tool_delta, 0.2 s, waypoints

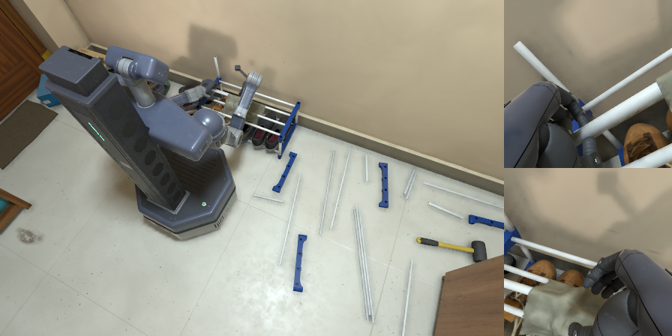R -116 1246 1174, -53 85 3, 43 24 87, 46, tips 15 16 124, 21 77 125, 4 77 125, -12 78 122, -28 79 109. L -298 1340 1269, 18 92 35, -37 39 -84, 2, tips 18 -34 106, 19 -57 108, 6 -45 63, -10 -43 56, -22 -42 51. Base. Camera 1586, -5 88 48, 100 5 0

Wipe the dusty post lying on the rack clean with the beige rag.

R530504532488501493501t500500500i500500500m500500500r500500500l500500500 L500500500500500500498t503482490i504519487m500500500r500500500l501501501 B500500500
